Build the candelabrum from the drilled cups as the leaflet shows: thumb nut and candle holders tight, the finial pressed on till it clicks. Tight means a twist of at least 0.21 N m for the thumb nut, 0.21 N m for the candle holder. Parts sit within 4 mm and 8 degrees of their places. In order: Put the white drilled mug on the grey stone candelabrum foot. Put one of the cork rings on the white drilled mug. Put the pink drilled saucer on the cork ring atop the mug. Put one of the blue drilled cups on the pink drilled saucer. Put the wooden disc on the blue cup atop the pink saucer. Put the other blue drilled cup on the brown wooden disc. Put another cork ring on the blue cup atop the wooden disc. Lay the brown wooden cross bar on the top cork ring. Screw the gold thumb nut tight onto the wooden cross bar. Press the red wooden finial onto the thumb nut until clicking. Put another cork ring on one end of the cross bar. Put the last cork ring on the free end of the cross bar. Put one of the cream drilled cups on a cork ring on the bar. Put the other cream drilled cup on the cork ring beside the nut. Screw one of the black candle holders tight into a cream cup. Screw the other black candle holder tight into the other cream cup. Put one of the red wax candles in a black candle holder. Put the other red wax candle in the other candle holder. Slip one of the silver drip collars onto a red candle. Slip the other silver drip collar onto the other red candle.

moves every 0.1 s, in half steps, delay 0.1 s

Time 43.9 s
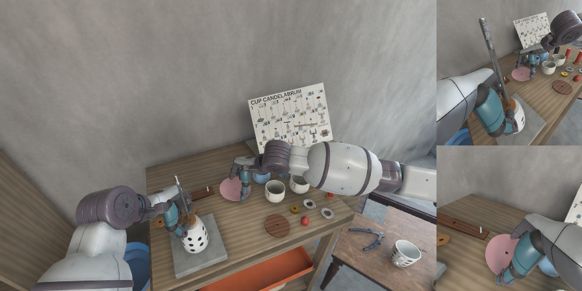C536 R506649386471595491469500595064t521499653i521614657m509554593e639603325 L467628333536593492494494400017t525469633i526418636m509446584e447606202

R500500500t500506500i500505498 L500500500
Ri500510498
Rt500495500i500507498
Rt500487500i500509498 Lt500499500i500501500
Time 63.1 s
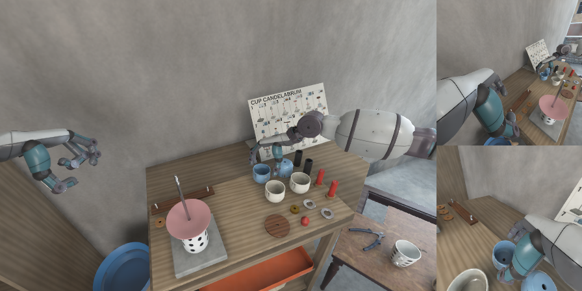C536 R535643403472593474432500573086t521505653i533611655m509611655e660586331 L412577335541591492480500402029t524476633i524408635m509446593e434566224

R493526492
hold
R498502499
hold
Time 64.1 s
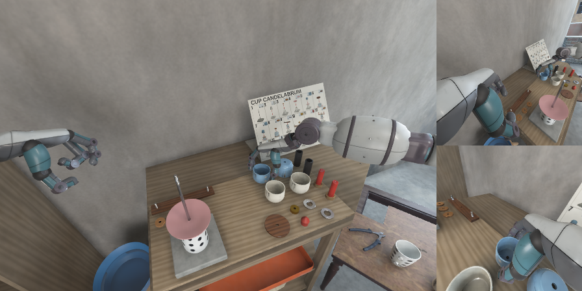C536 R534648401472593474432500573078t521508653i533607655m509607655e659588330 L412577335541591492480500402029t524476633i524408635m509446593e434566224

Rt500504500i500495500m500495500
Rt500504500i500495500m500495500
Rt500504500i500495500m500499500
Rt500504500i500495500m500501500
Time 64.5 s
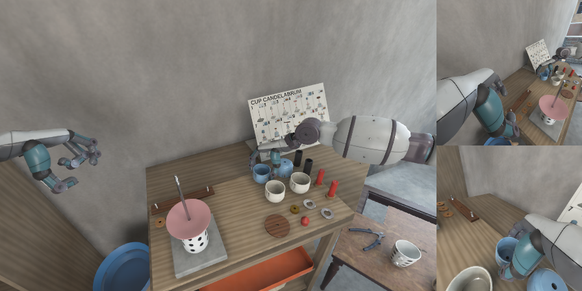C536 R534648401472593474432500573069t521512653i533601655m509602655e659588330 L412577335541591492480500402029t524476633i524408635m509446593e434566224

Rt500501500i501500500m500499500
Rt500507500i500497500m500495499
R500498500t501514499i499494499m500492498
R500488500t501518498i499491499m500491498
R500476500
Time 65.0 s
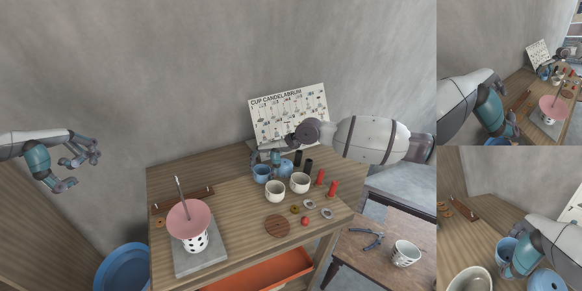C536 R534648401472593474432500573065t521514653i534599655m509600654e659588330 L412577335541591492480500402029t524476633i524408635m509446593e434566224

R500466500t501518498i499490499m500490498
R500470500
R500482500
R500492500t501518498
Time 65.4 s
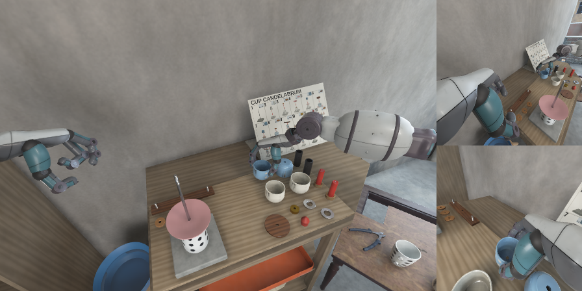C536 R534642401472593475432500573064t522515653i534599654m509600654e660586331 L412577335541591492480500402029t524476633i524408635m509446593e434566224

hold
hold
R500482500500502500500
R501462498500506500500
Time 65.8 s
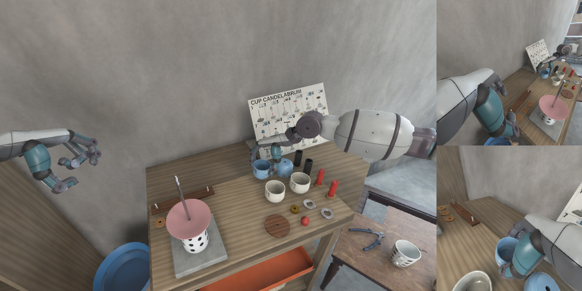C536 R534641401472593474432500573064t522515653i534599654m509600654e660586331 L412577335541591492480500402029t524476633i524408635m509446593e434566224

R501428498500510500500
R501406498500514500500
R493388492500516500500e515458515
R485390481498518499500
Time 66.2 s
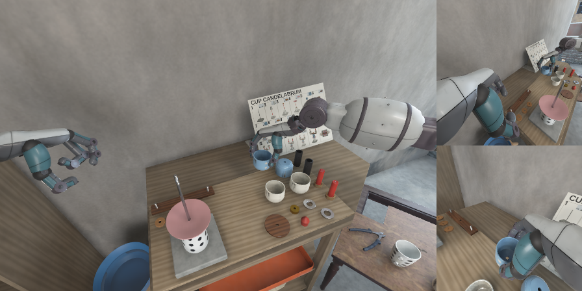C536 R533626401470593477438500578064t522515653i534599654m509600654e663582332 L412577335541591492480500402029t524476633i524408635m509446593e434566224

R469398465498518499500
R452410450500518500500
R439424436500518500500
R434434429500518500500
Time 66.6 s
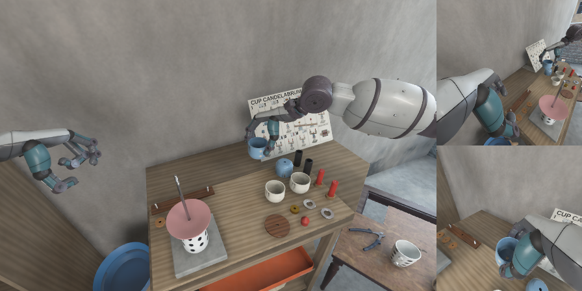C536 R526606394467593481449500586064t522515653i534599654m509600654e662576335 L413577335541591492480500402029t524476633i524408635m509446593e434566224

R431442425500516500500e448498517
R429444424500516500500
R430442427501516498500
R429444424499516497500
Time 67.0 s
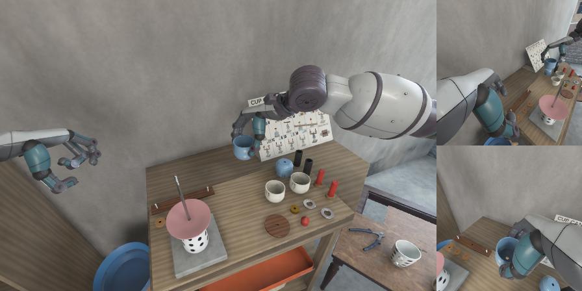C536 R510593377465593486461500592064t522515653i534599654m509600654e649576339 L413577335541591492480500402029t524476633i524408635m509446593e434566224

R429444424498516499500
R429442424500516500500e407492516
R431444425500516500500e403486516
R431442425501516498500e394482512
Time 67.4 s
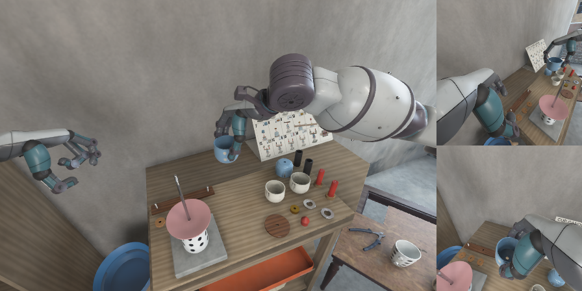C536 R498583364464593489471500596064t522515653i534599654m509600654e635576341 L412577335541591492480500402029t524476633i524408635m509446593e434566224

R429444424499516497500e388482506
R428440423498516499500e383478503
R429444424498516499500e381476498
R429446424501516498500e379474492
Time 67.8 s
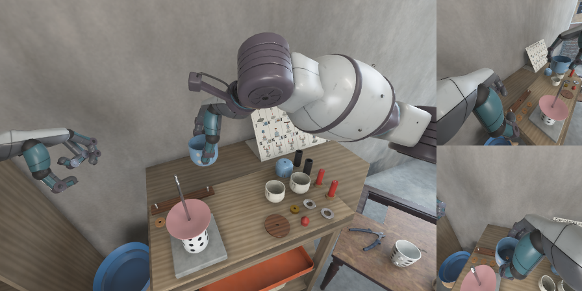C536 R482570347463593493484501599064t522515653i534599654m509600654e608572343 L413578335542591492480500402029t524476633i524408635m509446593e434566224

R430444427501516498500e380466486
R436454429501514498500e397452488
R456486454e445456498
R482516479500504500500e486478504
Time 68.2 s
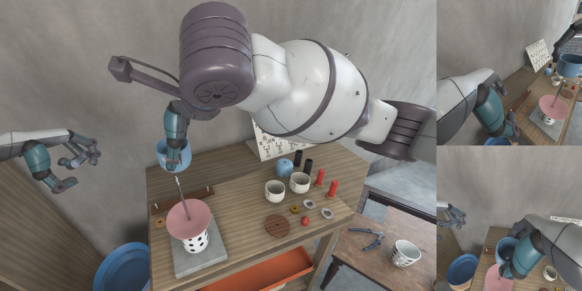C536 R470562335463593497494500600064t522515653i534599654m509600654e590566341 L412577335541591492480500402029t524476633i524408635m509446593e434566224

R500524500
hold
hold
hold
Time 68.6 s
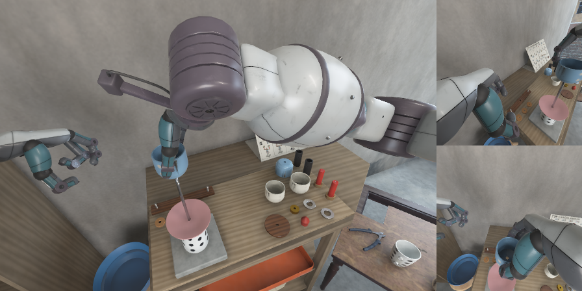C536 R469565334463593498495500600064t522515653i534599654m509600654e589564342 L413577336541591492480500402029t524476633i524408635m509446593e433566224

hold
hold
R500504500501500498500
R500510500
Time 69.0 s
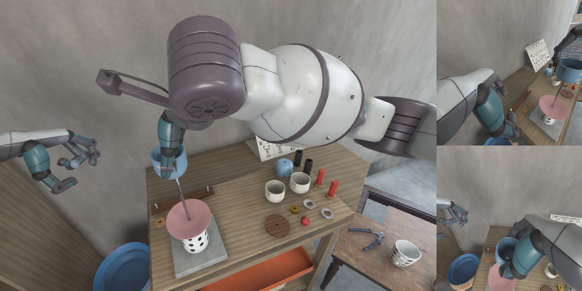C536 R469565334463593498495500600064t522515653i534599654m509600654e589563342 L412577335541591492480500402029t524476633i524408635m509446593e433566224

R500514500
R500516500498500499500
R500514500
R500510500
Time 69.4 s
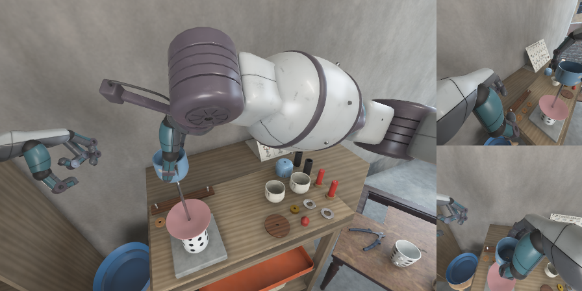C536 R469568334464593497495501600064t522515653i534599654m509600654e589565341 L412577335541591492480500402029t524476633i524408635m509446593e433566224

hold
R500502500
hold
hold
R500512500
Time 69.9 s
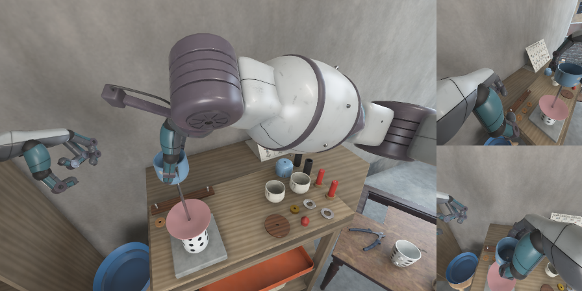C536 R469569334464593497495501600064t522515653i534599654m509600654e589566341 L412577335541591492480500402029t524476633i524408635m509446593e433566224

R500526500
R500548500
R500564500e514528494
R500574500e517532493
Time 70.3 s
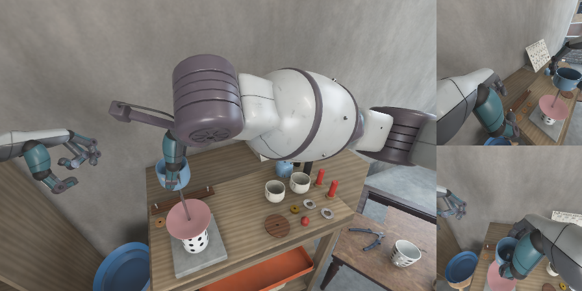C536 R469576334464593497495501600064t522515653i534599654m509600654e590569341 L412577335541591492480500402029t524476633i524408635m509446593e433566224

R500576500500500500500e518534492
R501576498e519536490
R503576499e519536490
R503576499e517536489
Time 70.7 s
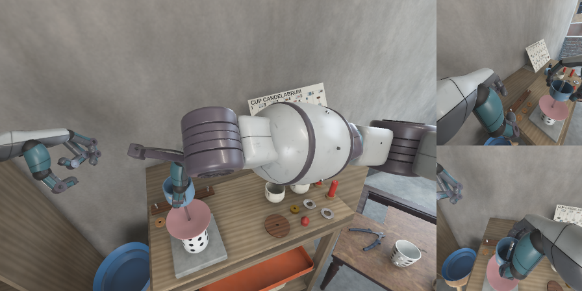C536 R469593334465593497495501600064t522515653i534599654m509600654e595577339 L412577335541591492480500402029t524476633i524408635m509446593e434566224

R500578500e516536488
R498572499
R500566500
R503550499
